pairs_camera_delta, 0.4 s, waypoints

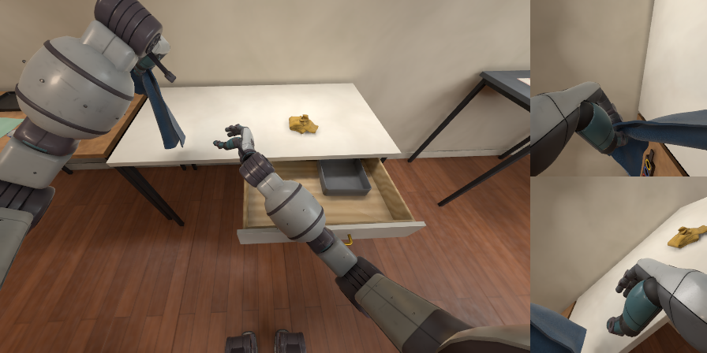R -161 -154 711, -84 -17 51, 47 -69 54, 58, tips 21 18 153, 30 97 155, 6 97 155. L -378 -343 565, -74 16 65, -27 82 -50, 4, tips 21 -34 154, 29 -59 154, 8 -59 153. Base. Camera 748, 0 -60 -80

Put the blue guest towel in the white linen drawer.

R: position x=-70 y=+20 z=-40 rotation rx=+0.0 ry=+10.1 rz=+12.6 grip=+30 thumb thumb_x=+0 thumb_y=-16 thumb_z=+0 index index_x=+0 index_y=+16 index_z=+0 middle middle_x=+0 middle_y=+16 middle_z=+0 | L: position x=-2 y=+0 z=-1 rotation rx=+0.1 ry=+0.3 rz=-0.6 grip=-4 thumb thumb_x=+5 thumb_y=-41 thumb_z=-16 index index_x=-1 index_y=+23 index_z=-12 middle middle_x=-1 middle_y=+10 middle_z=-6 | base forward=+0 left=+0 turn_left=+0.0
